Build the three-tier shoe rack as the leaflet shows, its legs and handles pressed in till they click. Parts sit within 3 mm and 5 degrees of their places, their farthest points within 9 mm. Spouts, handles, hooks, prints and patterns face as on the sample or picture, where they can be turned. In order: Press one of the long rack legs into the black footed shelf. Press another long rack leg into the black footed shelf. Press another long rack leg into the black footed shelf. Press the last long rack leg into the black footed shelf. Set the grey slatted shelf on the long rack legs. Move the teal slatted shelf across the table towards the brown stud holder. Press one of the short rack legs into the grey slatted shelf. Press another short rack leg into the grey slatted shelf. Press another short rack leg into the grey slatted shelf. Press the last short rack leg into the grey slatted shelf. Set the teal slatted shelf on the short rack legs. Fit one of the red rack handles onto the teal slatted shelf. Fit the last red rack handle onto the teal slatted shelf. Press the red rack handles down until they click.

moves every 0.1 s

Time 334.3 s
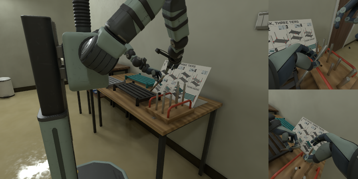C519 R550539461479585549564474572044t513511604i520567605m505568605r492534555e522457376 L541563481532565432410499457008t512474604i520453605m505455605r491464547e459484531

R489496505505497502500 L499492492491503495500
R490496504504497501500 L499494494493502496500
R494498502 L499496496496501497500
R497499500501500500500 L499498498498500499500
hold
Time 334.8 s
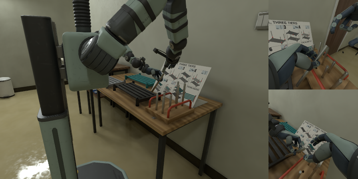C519 R547538463477582552562471573044t513511604i520567605m505568605r492534555e523458375 L541560479534557425409500459008t512474604i520453605m505455605r491464547e457489533

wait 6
R500500499
hold
hold
hold
R500506508499498502500
R501514516497496505500
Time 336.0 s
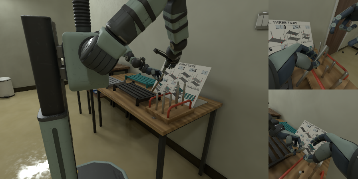C519 R547539464476582552562472573044t513511604i520567605m505568605r492534555e524459376 L541560479533557425409500459008t512474604i520453605m505455605r491464547e458488533

R501520521495495506500
R499521521496496504500t500502500i500498500m500499500
R495521517498498502500t500505500i500495500m500495500
R492520512
R491517508t500505500i500495500m500495500
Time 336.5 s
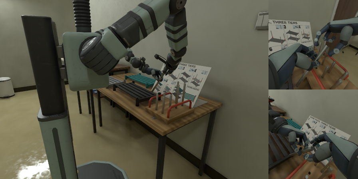C519 R546550474467583545559481578037t513514604i520564605m505564605r492534555e529467388 L541560479533557425409500459008t512474604i520453605m505455605r491464547e457488533

R493513505t500504500i500495500m500495500
R497506503t499504500i500495500m500496500
R498502500t499504500i500496500m500495500
R498501499i500496500m500496500
Rt500504500i500496500m500496500
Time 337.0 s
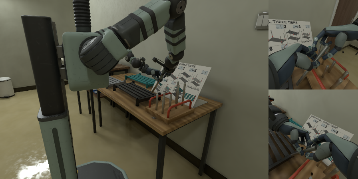C519 R545553476468583546560480578026t512519604i520559605m505557605r492534555e530469390 L541561479533557425409500459008t511474604i519454604m505455605r491464547e457489533

Rt500504500i500495500m500495500
Rt500504500i500495500
Rt500499500i500495500m500495500
Ri500494500m500495500
Ri500493499m500495500
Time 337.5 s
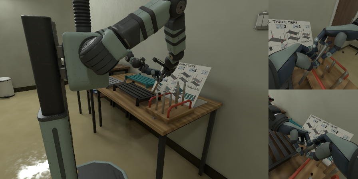C519 R545553476468583546560480578020t512521604i520555606m505551605r492534555e530469390 L541561479533557425409500459007t511474604i519455604m505455605r491464547e457489533

Ri500492499m500495500
Ri500492499m500495500
Rm500495500 Lt502491498m500505498r500499500
Ri500495500m500495500
Rt500504500i499499500m500500499
